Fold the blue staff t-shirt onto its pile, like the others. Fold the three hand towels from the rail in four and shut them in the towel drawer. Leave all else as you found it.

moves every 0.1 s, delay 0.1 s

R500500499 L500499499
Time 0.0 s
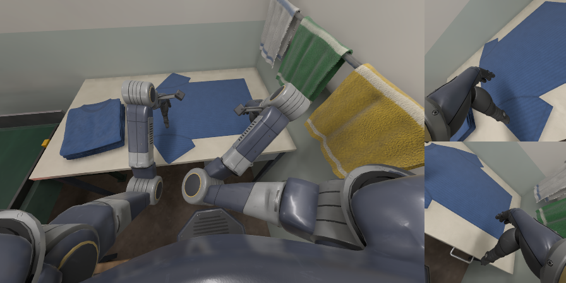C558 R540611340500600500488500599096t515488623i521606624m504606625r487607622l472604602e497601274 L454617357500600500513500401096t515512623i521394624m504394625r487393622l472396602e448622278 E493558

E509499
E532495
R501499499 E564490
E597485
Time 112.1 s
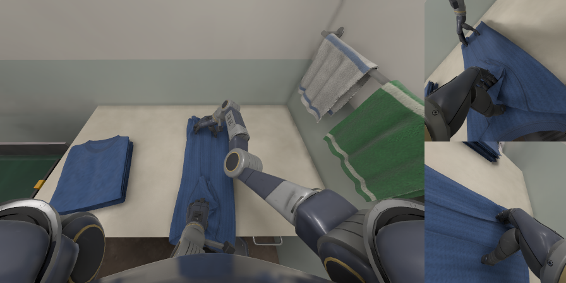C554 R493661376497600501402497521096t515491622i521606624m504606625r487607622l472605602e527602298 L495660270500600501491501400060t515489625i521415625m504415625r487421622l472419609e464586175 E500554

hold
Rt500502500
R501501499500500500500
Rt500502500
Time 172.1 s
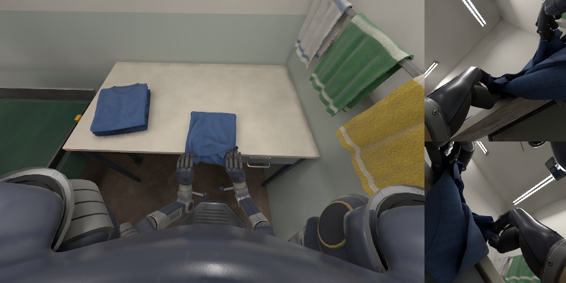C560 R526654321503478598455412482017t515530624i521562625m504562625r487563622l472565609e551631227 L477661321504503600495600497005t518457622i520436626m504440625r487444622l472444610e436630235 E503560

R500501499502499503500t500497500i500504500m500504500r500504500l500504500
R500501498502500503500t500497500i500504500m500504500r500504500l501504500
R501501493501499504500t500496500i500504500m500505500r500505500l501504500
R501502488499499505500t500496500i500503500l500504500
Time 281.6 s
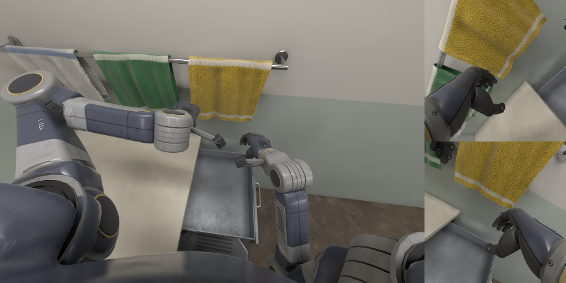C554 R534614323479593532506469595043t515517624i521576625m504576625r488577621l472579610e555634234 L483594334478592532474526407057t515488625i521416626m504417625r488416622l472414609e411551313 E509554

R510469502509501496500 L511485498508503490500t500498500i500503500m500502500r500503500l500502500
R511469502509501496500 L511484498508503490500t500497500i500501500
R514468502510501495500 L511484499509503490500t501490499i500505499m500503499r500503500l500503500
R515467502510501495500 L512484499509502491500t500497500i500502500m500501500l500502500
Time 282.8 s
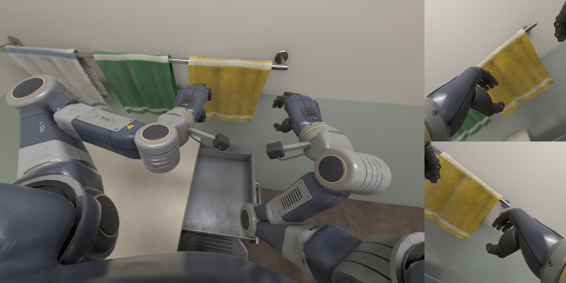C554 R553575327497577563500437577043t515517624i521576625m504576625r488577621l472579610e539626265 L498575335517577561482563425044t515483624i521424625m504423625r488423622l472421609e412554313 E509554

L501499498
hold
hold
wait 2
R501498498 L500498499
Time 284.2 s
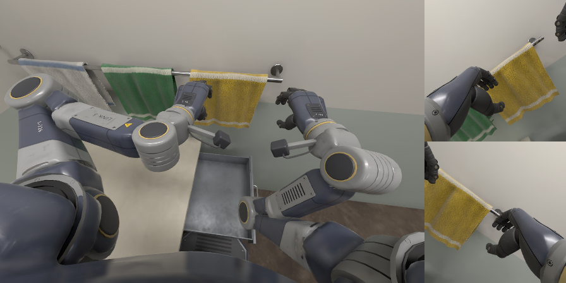C554 R553573327497577564500436577043t515517624i521576625m504576625r488577621l472579610e537622269 L498573335518577561483564425044t515483624i521424625m504423625r488423622l472421609e412552313 E509554

R501481499e501482498 L500480498e500481500
R501481499e501481498 L500480498e500481500
R501480498e500480500 L501480499e500481500
R500481498e501481498 L501481499e500481500
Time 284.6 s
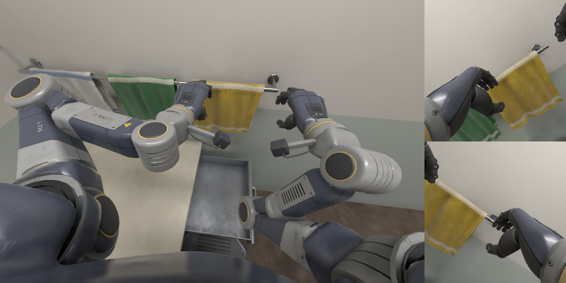C554 R553573328497577564500436577043t515517624i521576625m504576625r488577621l472579610e537622269 L498573335518577561483564425044t515483624i521424625m504423625r488423622l472421609e412552313 E509554

R500481499e501482498 L500481499e500481500
R500480499e500481499 L500481498e500481500
R501480498e500480500 L500480498e500481500
R501480498e500481500 L501480499e500481500
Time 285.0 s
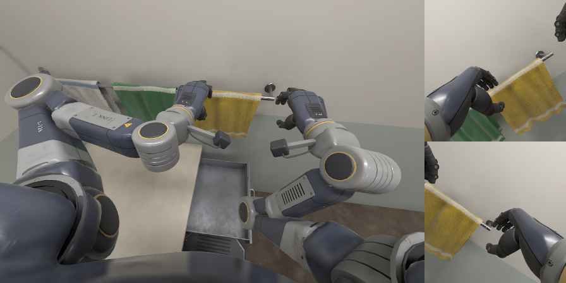C554 R553573328497577564500436577043t515517624i521576625m504576625r488577621l472579610e537623269 L498573335518577561483564425044t515483624i521424625m504423625r488423622l472421609e412552313 E509554

R501480499e501481499 L501480499e500481500
R500480499e501481498 L501480499e500480500
R500483499e502484493 L500483498e500481500
R500488498e504489489 L500488498e500484500
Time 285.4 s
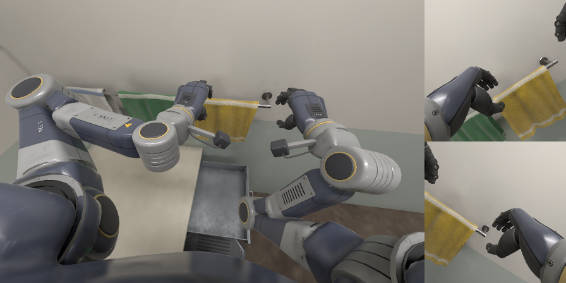C554 R553573328497577564501436577043t515517624i521576625m504576625r488577621l472579610e538623267 L498573335518577561483564425044t515483624i521424625m504423625r488423622l472421609e412553313 E509554

R501494498e502494493 L500493498
Re500498499 L501497499
R500499499
hold
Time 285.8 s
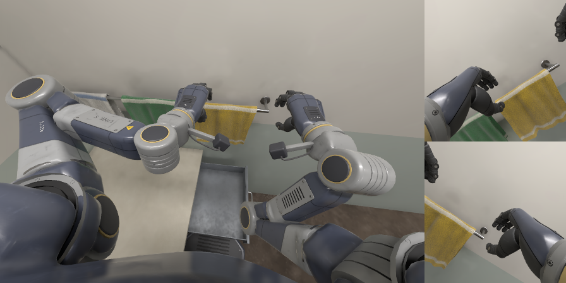C554 R553575327497577564500436577043t515517624i521576625m504576625r488577621l472579610e538626265 L498575335518577561483564425044t515483624i521424625m504423625r488423622l472421609e412554314 E509554

hold
R499500501 L500501500501500500500
R497502503 L499503502
R494506508501500499500 L497506507501500500500
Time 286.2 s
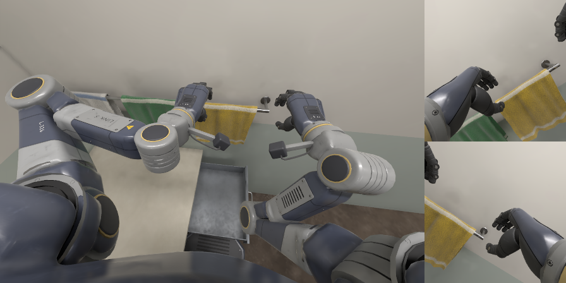C554 R552575328497577564501436577043t515517624i521576625m504576625r488577621l472579610e539626264 L498575336518577562482564425044t515483624i521424625m504423625r488423622l472421609e411554313 E509554

R492509512502500499500 L495508511502500500500
R490511515503500500500 L494510514502500500500
R489511517 L494511515502500500500
R488511517502500500500 L495512515503500500500e488506491
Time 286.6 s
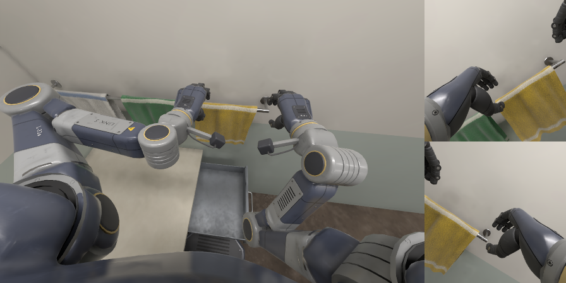C554 R549579335498575566500434575043t515517624i521576625m504576625r488577621l472579610e542630255 L496579342518575564482566427044t515483624i521424625m504423625r488423622l472421609e405558309 E509554

R489512517503500500500e504503489 L495512515503500500500e489505491
R490512516503500500500e506504486 L494511515502500500500e490506491
R490511516503500500500e504501490 L494511515502500499500e491507491
R489510515e505501491 L495511514502500499500
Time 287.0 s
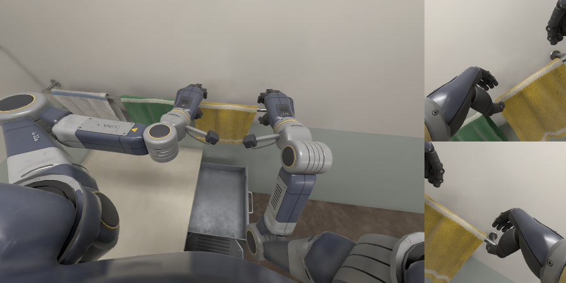C554 R543585343498573568500432573043t515517624i521576625m504576625r488577621l472579610e544632249 L493584349518573566483569429044t515483624i521424625m504423625r488423622l472421609e401560304 E509554

R491510513502500499500e504501494 L496510512502500500500
R494507510 L497506508
R497504505501500500500 L498503504501500500500
R499501501 L500501501
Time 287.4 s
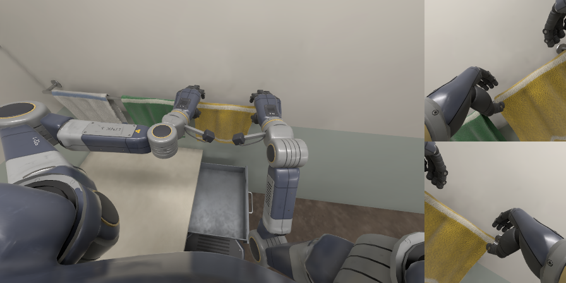C554 R540589349498571570499430571043t515517624i521576625m504576625r488577621l472579610e545632247 L491589354518571568483570431044t515483624i521424625m504423625r488423622l472421609e399563302 E509554

R500500499
hold
hold
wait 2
R502499498 L502499499
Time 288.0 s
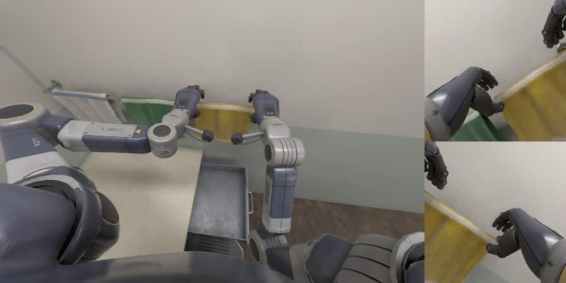C554 R539589349498571570499430571043t515517624i521576625m504576625r488577621l472579610e545632247 L491589355519571568483571431044t515483624i521424625m504423625r488423622l472421609e399563302 E509554

hold
L501499498
hold
hold
R500501501 L502501501
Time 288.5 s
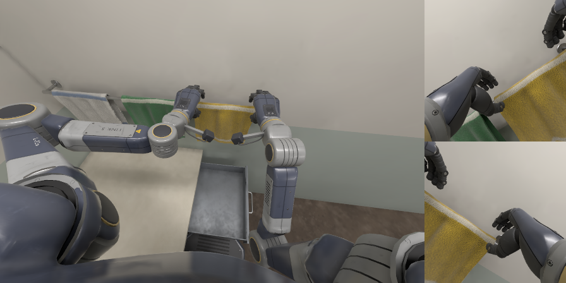C554 R540589349498571570499430571043t515517624i521576625m504576625r488577621l472579610e545632247 L491589355519571568483571431044t515483624i521424625m504423625r488423622l472421609e399563303 E509554

R500504504 L503504503
R500505505 L504505504
R501505504 L504505504
R501505504 L504505504
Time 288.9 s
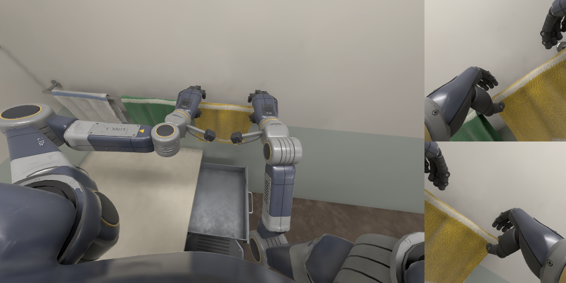C554 R539591351498571570499430571043t515517624i521576625m504576625r488577621l472579610e545633247 L493591357519571568483571431044t515483624i521424625m504423625r488423622l472421609e400565304 E509554

R500505504r500499500l500499500 L504504504i500501500r500501500l500501500
R500504503 L503503503t500499500m500501500
R501503502t500501500m500499500l500499500 L502503502t499500500m499500500r500502500l500501500
R501503502t500505500i500497500m500498500r500499500 L501503501t500495500i500503500m500501500
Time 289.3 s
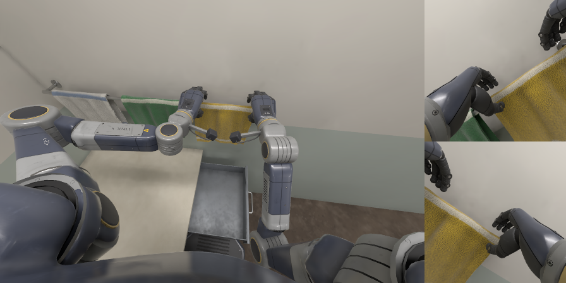C554 R539593353498571570499430571043t515518624i521576625m504576625r488576622l472578609e546633247 L494593359518571568483571431043t515482624i521425625m504424625r488424622l472422609e401566305 E509554

R500502502t500502500i500498500m500499500r500499500l500499500 L501502501t500498500i500501500m500502500l500501500
R500502502t500504500i500498500m500499500r500499500 L501502502t500496500i500502500
R501502501t500499500i500501500 L502502502t500501500i500499500m500501500
R501501500
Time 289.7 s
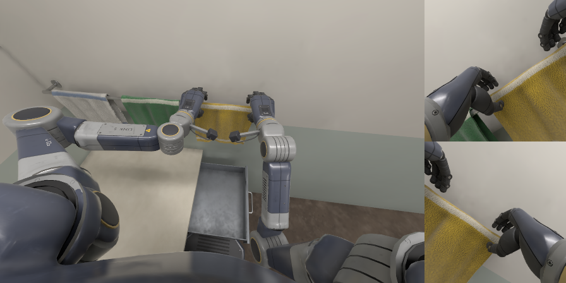C554 R539594355498571570499430571038t515521624i521574625m504574625r488575622l472577609e546633247 L494594360519571568483571431038t515479624i521427625m504426625r488425622l472423609e402567305 E509554

L501500499
Rt500502500i500497500m500498500r500497500l500497500 Lt500498500i500503500m500503500r500503500l500503500
Rt500504500i500497500m500499500 Lt500496500m500501500
Rt500502500m500498500 Lt500498500m500502500
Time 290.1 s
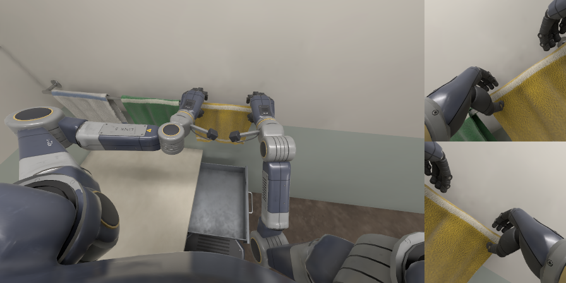C554 R539595355498571570499430571037t515521624i521573625m504573625r488574622l472576609e546633247 L494595361519571568483571431037t515480624i521427625m504427625r488426622l472424609e402567305 E509554

Rt500504500i500498500m500498500 Lt500496500i500502500
Rt500502500i500497500m500497500r500497500l500498500 Li500503500m500504500r500503500l500503500
Rt500502500i500498500m500499500l500497500 Lm500501500
Rt501507498i500495499m500497499 Lt500499500m500502500
Rt500501500i500499500m500499500
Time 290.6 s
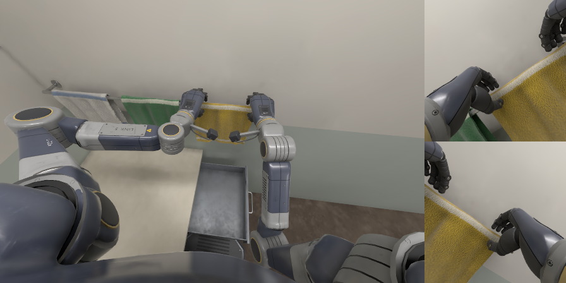C554 R539594355498571570499430571028t515526624i521569625m504570625r488570621l472572609e546633247 L494595361519571568483571431030t515475624i521431625m504430625r488430622l472428609e402567305 E509554

Rt500505499i500497499m500498499r500497500l500497500 Lt500497500i500503500m500504500r500503500l501503500
Rt499497501i500501500m500501500r500495500l500494500 Lm500501500
Rt500503500i500498500m500499500r500495500 Lm500502500
Rt500499501i500499501m500498501r500499500l500500499 Lt500496499i500503499r500506500l500507500
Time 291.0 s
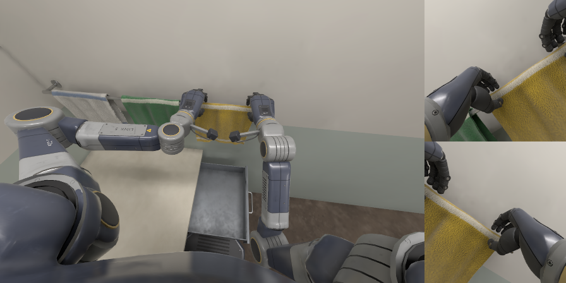C554 R539594355498571570499430571026t515527624i521567625m504569625r488565621l472567610e546633247 L494595361519571568483571431024t515473624i521434625m504432625r488433622l473431609e402567305 E509554

Rt500502500i499500500m499500500r500499500l500499500 Lt499500500i501500500r499500500l500501500
Rt500508498i500497499m500498499r500498500l500498500 Lt500501500
Rt500502500i500499500m500499500r500497500l500496500 Lt500499500i500501500m500503500r500500499l500500499
Rt500504499i500497500m500498500r500497500 Lt500497500m500501500r500505500l500505500
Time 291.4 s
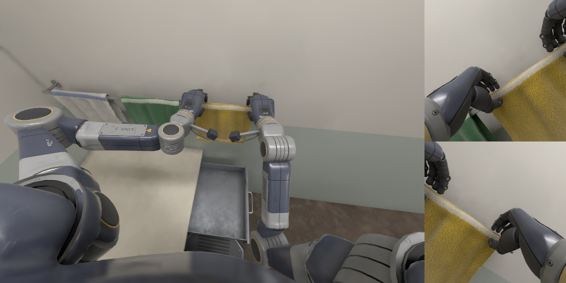C554 R539594355498571570499430571018t515532623i521565625m504567625r488563621l472565609e546633247 L494595361518571568483571431022t515472624i521435625m504434625r487434622l473433609e402567305 E509554

Rt500496501i500501501r499500500l501500500 Lt500498500i500502500m500502500r500502500l500501500
Rt500503500i500499500r500499500l501500500 Lt500497500i500502500r500505500l500504500
Rt501508498i500496499m500498500l500499500 Lt501492498i500505499m500503499
Rt501513496i500493498m500497499 Lt501487496i500507498m500504498r500504500l500504500
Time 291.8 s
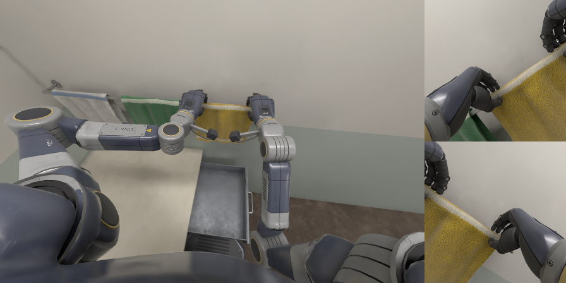C554 R539594355498571570499430571015t515534623i521563625m504565625r488562622l473564609e546633247 L494595361519571568483571431015t515467624i521438625m504437625r487440622l472438609e402567305 E509554

Rm500497499r500499500l500498500 Lm500504499
Rt500508498 Ll500502500
Rr500499500 Lt500493498i499505499r500501500
Rt500505499i500497499m500498500r500499500 Lm500501500r500501500
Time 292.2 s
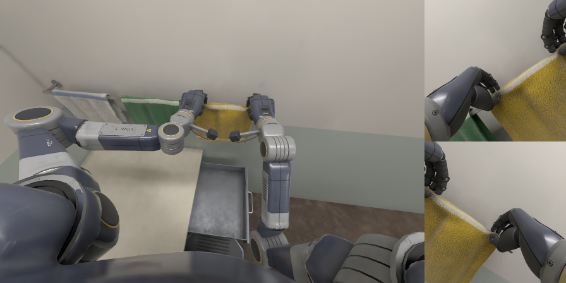C554 R539594355498571570499430571007t516540622i521560624m504563624r488561622l473562609e546633247 L494594361519571568483571431006t516461622i521440625m504440624r487442622l472440609e402567305 E509554

Ri500496499r500498500l500499500 Lm500502500r500501500l500501500
Rt500506498m500498500 Lt501493498i500506498r500502500
Rl500499500 Lm500502499l500501500
Ri500495499m500498499r500499500 Lm500502499l500501500
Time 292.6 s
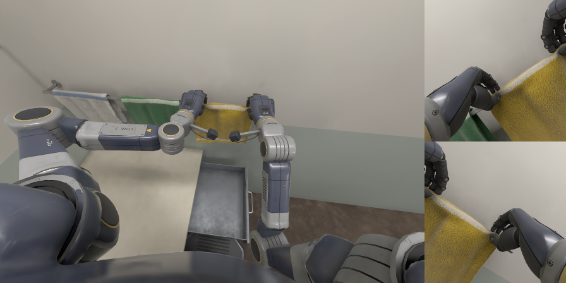C554 R539594355498571570499430571005t516541622i521560624m504562624r488559622l473561609e546633248 L494594361519571568483571431006t516461622i521440625m504441624r487443622l472441609e402567305 E509554

Rl500499500 Li500506498
Rr500499500
Rt500509497i499494498m500497499r500499500 Lt501490496i500508497m500503499
R501500499t501512495i499492497m500496499 L501499499t501487495i499510497m500504499r500501500
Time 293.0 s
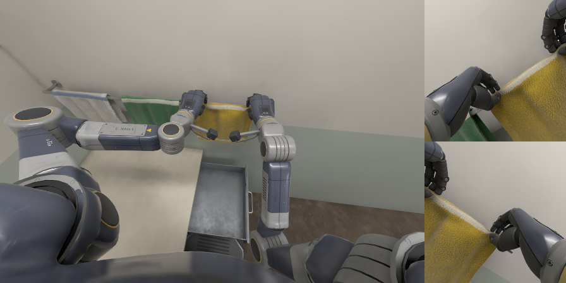C554 R539594355498571570499430571005t516541622i521560624m504562624r487559622l473560609e546633248 L494594361518571568483571431005t516461622i521441625m504441624r487444622l472442609e402567306 E509554

R501499498t501513495r500499500 L500498498t501486495e500497500
R500499497r500499500l500499500 L500498497l500501500e500496500
R500498496i500491497 L500498496i500511497m500504499r500501500e500497500
R500497496m500497499r500499500 L500498495t501488495l500502500e500498500
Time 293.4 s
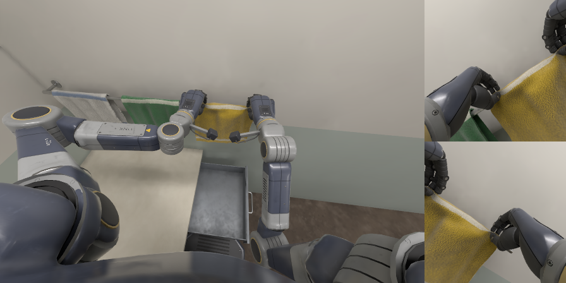C554 R539594354498571570499430571002t516543621i521560624m504560624r487558622l473559609e546633246 L494594360518571568483571431001t516458622i521441625m504442624r487445622l472443609e402566305 E509554

R500496496 L501497495r500502500
R500496495t501511495 L501497495t501487495i499512496m501504499l500502500
R500497495m501497499r500499500 L501497495m501504499
R500497496 L500497496t501486495r500501500
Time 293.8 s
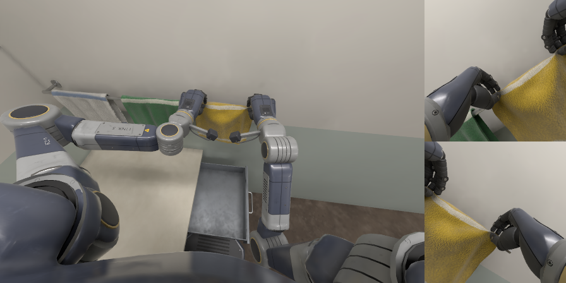C554 R539593353498571570499430571001t517543621i521560624m504559624r488557622l473559609e546633247 L494592358519571568483571431000t516458622i521442625m504443625r487447622l472445609e402565305 E509554

R500497497l500499500 L500497496m500505498r500501500
R500497497i499490497 L500497497i500511496l501501500
R500496496 L500497497t501486494i500512496r500501500
R500496495t500512495 L501496495m500506498l500501500
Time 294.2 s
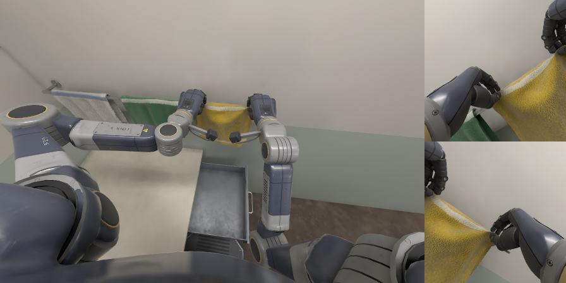C554 R539591352498571570499430571001t517543621i521560625m505559624r488556622l473558609e545633247 L494591357518571568483571431000t516458622i521442625m504443625r487448622l473446609e401565304 E509554

R500496495m500497499 L501496494t501485494r500501500
R501496494 L501495494l500501500
R501495494i500490497 L500495494i499512496r500501500
R500494493r500499500 L499494494i499513495
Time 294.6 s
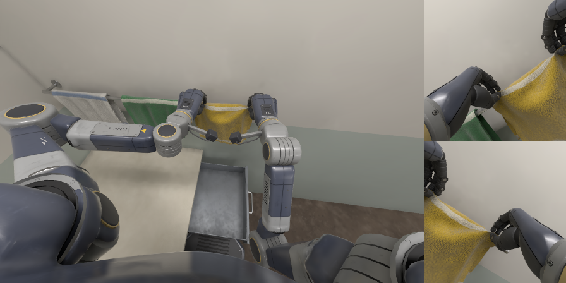C554 R539590350498571570499430571001t517543622i521560625m504559624r488556622l473558609e545632247 L494590356519571568483571431000t517458623i521443626m504444625r487449622l472447609e401564304 E509554

R499493493 L499493493t501484493m501506497r500501500l500501500
R499493493l500499500 L500493492
R500494493i499490497 L500494493e501493501
R501496495 L501496495e500495501
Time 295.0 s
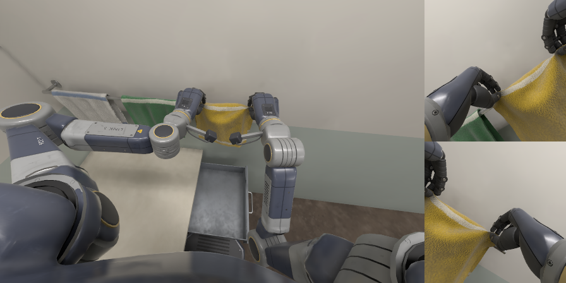C554 R538587348498571570499430571001t517543622i521559625m504558624r488556622l473557609e544632248 L493587353518571568483571431000t517458623i521443626m505444625r487450622l472448609e401562304 E509554

Rt501513495
Ri500490496m500497499 L501499499
Ri500489496
Rt501514494r500499500
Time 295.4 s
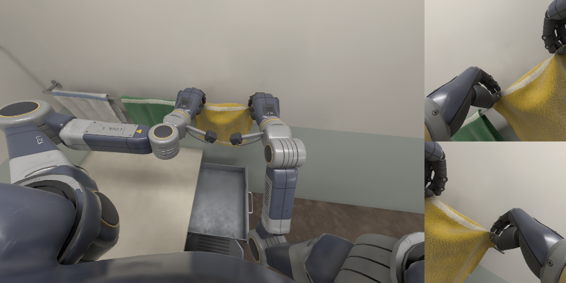C554 R538587347498571570499430571001t517543622i521560625m504558624r488555622l473557609e544632248 L493587353519571568483571431000t517458623i521443626m505444625r487450622l472448609e401562304 E509554

hold
hold
hold
hold
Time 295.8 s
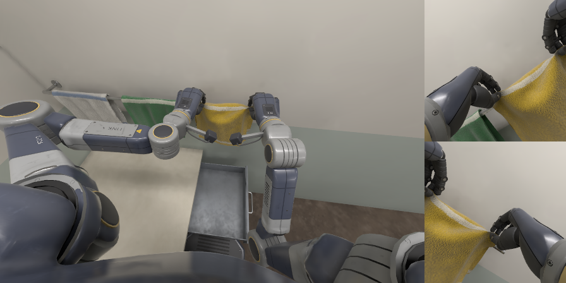C554 R538587347498571570499430571001t517543622i521560625m504558624r488555622l473557609e544632248 L493587353519571568483571431000t517458623i521443626m505444625r487450622l472448609e401562304 E509554

hold
hold
hold
hold
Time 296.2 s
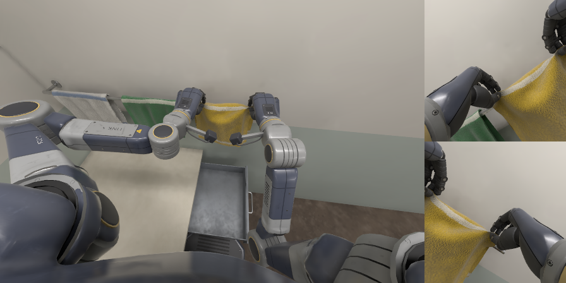C554 R538587347498571570499430571001t517543622i521560625m504558624r488555622l473557609e544632248 L493587353519571568483571431000t517458623i521443626m505444625r487450622l472448609e401562304 E509554

hold
hold
hold
hold
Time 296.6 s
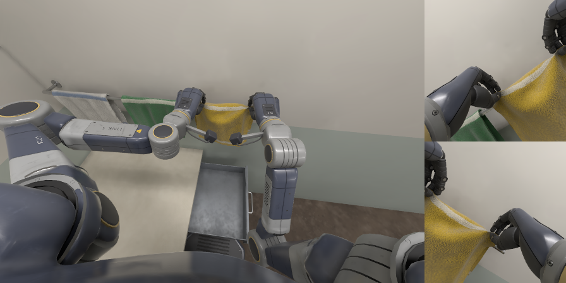C554 R538587347498571570499430571001t517543622i521560625m504558624r488555622l473557609e544632248 L493587353519571568483571431000t517458623i521443626m505444625r487450622l472448609e401562304 E509554

hold
hold
hold
hold
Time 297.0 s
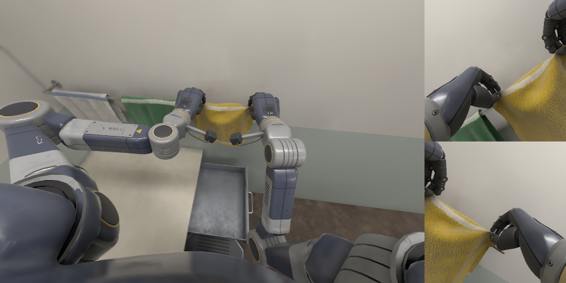C554 R538587347498571570499430571001t517543622i521560625m504558624r488555622l473557609e544632248 L493587353519571568483571431000t517458623i521443626m505444625r487450622l472448609e401562304 E509554

hold
hold
hold
hold
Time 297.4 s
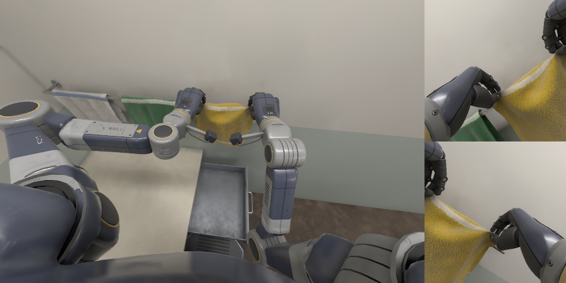C554 R538587347498571570499430571001t517543622i521560625m504558624r488555622l473557609e544632248 L493587353519571568483571431000t517458623i521443626m505444625r487450622l472448609e401562304 E509554

hold
hold
hold
hold
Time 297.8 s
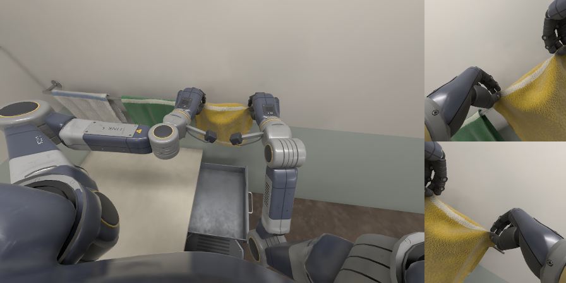C554 R538587347498571570499430571001t517543622i521560625m504558624r488555622l473557609e544632248 L493587353519571568483571431000t517458623i521443626m505444625r487450622l472448609e401562304 E509554

hold
hold
hold
hold
